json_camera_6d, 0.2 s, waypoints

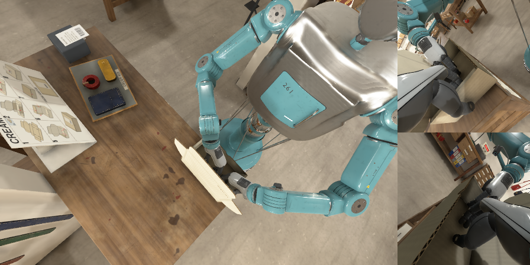R 50 139 824, -33 49 81, 64 75 -19, 28, tips 15 26 124, 21 68 126, 4 68 125. L 127 223 801, -26 48 84, 68 71 -19, 28, tips 15 -26 124, 21 -69 125, 4 -69 125. Base. Camera 822, 16 -34 -93
{"right": {"position": [0.050, 0.139, 0.824], "rotation": [0.697, -0.451, 0.558, 0.636, 0.747, -0.191], "gripper": 0.028, "thumb": [0.015, 0.026, 0.124], "index": [0.021, 0.068, 0.126], "middle": [0.004, 0.068, 0.125]}, "left": {"position": [0.127, 0.223, 0.801], "rotation": [0.687, -0.520, 0.507, 0.679, 0.709, -0.192], "gripper": 0.028, "thumb": [0.015, -0.026, 0.124], "index": [0.021, -0.069, 0.125], "middle": [0.004, -0.069, 0.125]}, "base": [0.000, 0.000, 0.000]}

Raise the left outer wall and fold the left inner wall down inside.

{"right": {"position": [0.048, 0.143, 0.836], "rotation": [0.697, -0.463, 0.548, 0.635, 0.753, -0.171], "gripper": 0.035, "thumb": [0.015, 0.026, 0.124], "index": [0.022, 0.084, 0.127], "middle": [0.004, 0.068, 0.125]}, "left": {"position": [0.126, 0.225, 0.805], "rotation": [0.693, -0.518, 0.501, 0.670, 0.719, -0.184], "gripper": 0.011, "thumb": [0.016, -0.038, 0.121], "index": [0.021, -0.061, 0.123], "middle": [0.004, -0.064, 0.124]}, "base": [0.000, 0.000, 0.000]}
